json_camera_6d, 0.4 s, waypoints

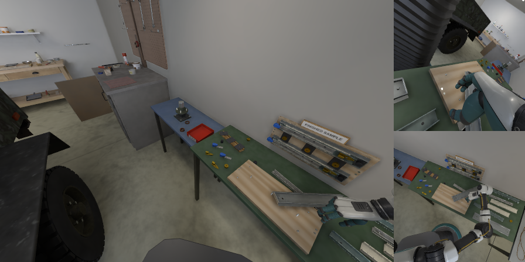R 539 356 520, -7 77 64, -95 -26 20, 51, tips 14 14 124, 26 79 127, 6 80 126, -10 40 66, -22 39 59. Base. Camera 698, 0 -77 -64
{"arm": {"position": [0.539, 0.356, 0.520], "rotation": [-0.317, 0.589, -0.743, -0.946, -0.258, 0.199], "gripper": 0.051, "thumb": [0.014, 0.014, 0.124], "index": [0.026, 0.079, 0.127], "middle": [0.006, 0.080, 0.126], "ring": [-0.010, 0.040, 0.066], "little": [-0.022, 0.039, 0.059]}, "base": [0.000, 0.000, 0.000]}

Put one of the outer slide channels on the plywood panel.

{"arm": {"position": [0.549, 0.331, 0.551], "rotation": [-0.708, 0.415, -0.572, -0.703, -0.492, 0.513], "gripper": 0.062, "thumb": [0.014, 0.009, 0.124], "index": [0.024, 0.085, 0.126], "middle": [0.006, 0.085, 0.126], "ring": [-0.010, 0.040, 0.066], "little": [-0.021, 0.039, 0.058]}, "base": [0.000, 0.000, 0.001]}
